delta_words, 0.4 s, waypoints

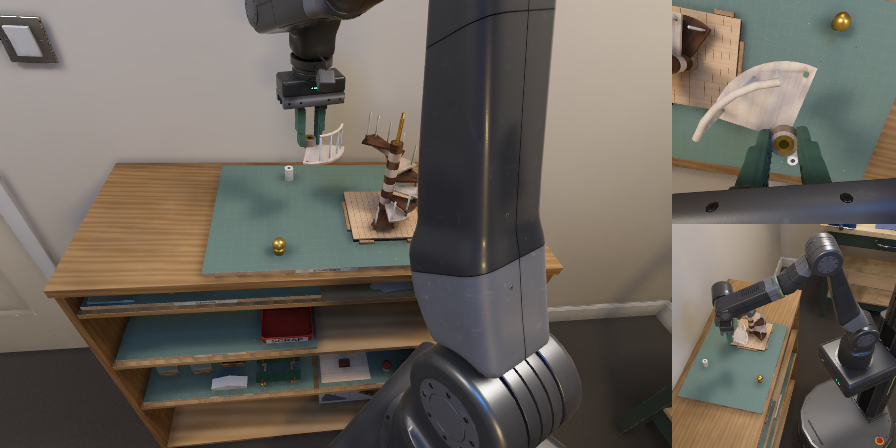R -24 358 634, 0 100 0, -93 0 -38, 22. Base. Camera 1409, 5 67 74, 100 -7 0

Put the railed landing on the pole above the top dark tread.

R right 60 up 40 near 20 tipnear 1 cw 33 close 22 B500500500
